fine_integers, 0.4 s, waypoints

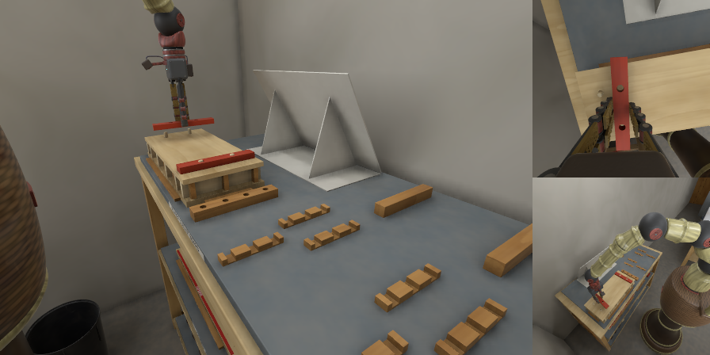R 639 280 147, -1 -1 -100, -36 -93 1, 29. Base. Camera 184 -571 321, 64 67 -38, 71 -70 -3
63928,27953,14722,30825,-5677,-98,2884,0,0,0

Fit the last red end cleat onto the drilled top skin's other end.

63735,32937,13830,31167,-3773,-21,0,3,3,2
